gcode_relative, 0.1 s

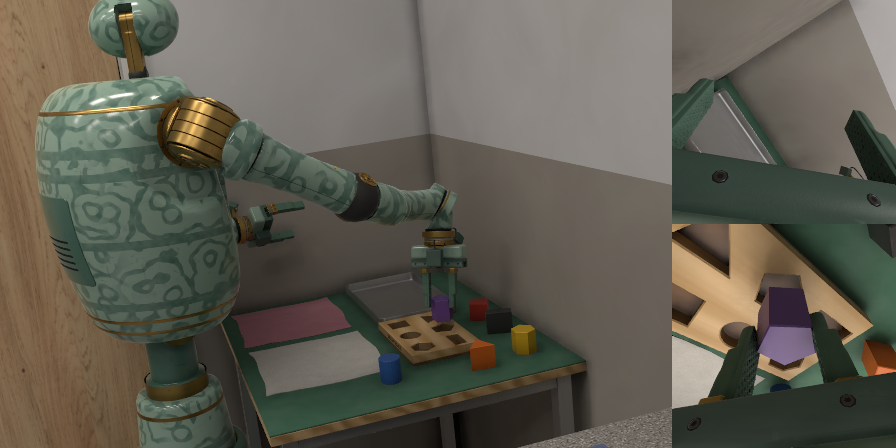R 526 -219 83, -21 -14 -97, 57 -82 -1, 42. L 450 221 229, 99 -14 -5, -7 -70 71, 110. Base. Camera -538 -1502 656, 53 82 -22, 82 -56 -12

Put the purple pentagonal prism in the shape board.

T1 G91 G1 X-0.4 Y0.4 Z-4.2 A0.0 B0.0 C0.0 S32.1
